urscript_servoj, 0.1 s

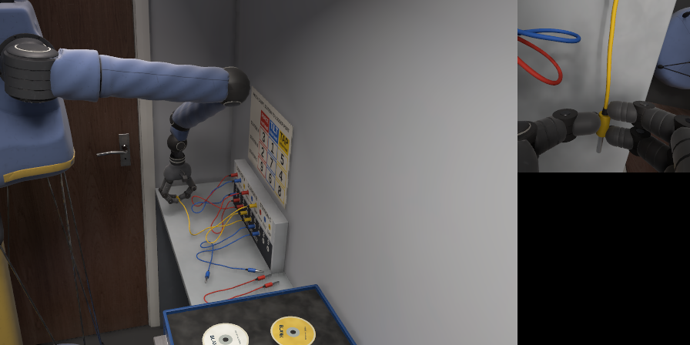R joints 84 6 -124 99 -54 -13 4, 593 111 54, 2 5 -100, -100 4 -1, 5, tips 0 -15 158, 15 13 159, -15 13 160. Torso joints 946. Base. Camera -65 -1661 1144, 45 77 -45, 88 -48 6
servoj([1.4596, 0.0979, -2.1621, 1.7354, -0.9447, -0.2252, 0.0720])
rq_move(246)
set_thumb([0.000, -0.015, 0.158])
set_index([0.015, 0.013, 0.159])
set_middle([-0.015, 0.013, 0.160])
set_torso([0.946])
set_base([0.000, 0.000, 0.0000])

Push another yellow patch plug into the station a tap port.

servoj([1.5163, 0.1303, -2.1238, 1.7984, -0.9994, -0.1936, 0.1626])
rq_move(255)
set_thumb([0.000, -0.008, 0.154])
set_index([0.015, 0.008, 0.157])
set_middle([-0.015, 0.006, 0.157])
set_base([0.000, 0.000, -0.0003])
